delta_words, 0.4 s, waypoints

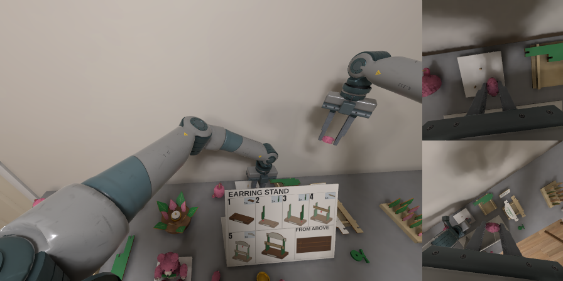R 444 363 494, -1 100 0, 80 0 -60, 38. L 229 705 505, 0 100 0, 100 0 7, 29. Base. Camera 748, 0 60 80, 100 0 0

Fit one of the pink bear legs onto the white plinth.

R right 0 tipaway 0 close 10 L down 12 tipaway 0 close 29 B500500500
